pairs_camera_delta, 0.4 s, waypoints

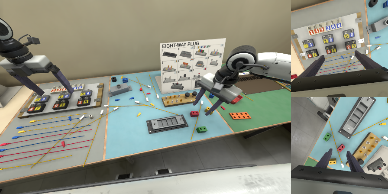R 281 53 486, -1 65 76, -57 -63 53, 60. L -432 -27 467, 0 65 76, 100 -8 6, 128. Base. Head -6 50. Camera 486, 0 -65 -76

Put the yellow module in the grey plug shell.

R: position x=+76 y=-5 z=+29 rotation rx=-0.1 ry=-7.2 rz=-9.4 | L: position x=+0 y=+0 z=+0 | head pan=+0.1 tilt=+0.0
